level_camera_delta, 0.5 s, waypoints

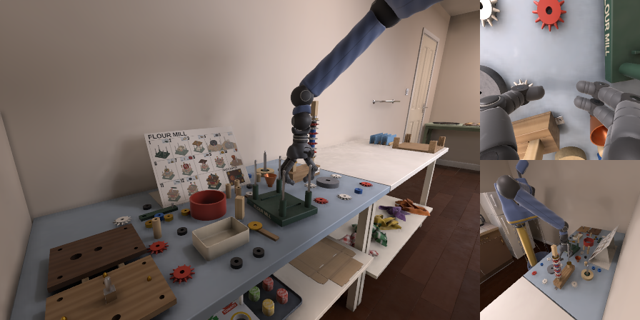R 249 336 894, 0 100 -1, -96 0 -28, 51, tips 0 -37 161, 15 36 162, -15 36 162. Base. Camera 376, 0 25 97, 100 1 0

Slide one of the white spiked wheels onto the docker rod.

R533491524500439501500t500500500i500500500m500500500
